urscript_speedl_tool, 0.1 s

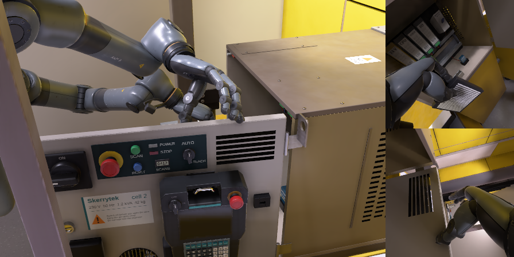R 13 329 623, -6 69 -72, 81 -39 -44, 96, tips 17 -9 122, 29 106 123, 6 107 125, -18 107 121. L 4 573 957, 18 98 -5, -97 19 17, 8, tips 17 -29 124, 24 -54 125, 6 -54 124, -13 -55 121. Camera 1456, -2 48 87, 100 5 0

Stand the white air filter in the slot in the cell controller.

speedl(in_tool([0.000, 0.000, 0.000, 0.00, 0.00, 0.00]), a=5) # right
rq_move(0) # right
set_thumb([0.000, 0.000, 0.000]) # right
set_index([0.000, 0.000, 0.000]) # right
set_middle([0.000, 0.000, 0.000]) # right
set_ring([0.000, 0.000, 0.000]) # right
speedl(in_tool([0.018, -0.230, -0.010, 0.17, -0.60, -0.37]), a=5) # left
rq_move(255) # left
set_thumb([0.000, 0.000, 0.000]) # left
set_index([0.000, 0.000, 0.000]) # left
set_middle([0.000, 0.000, 0.000]) # left
set_ring([0.000, 0.000, 0.000]) # left
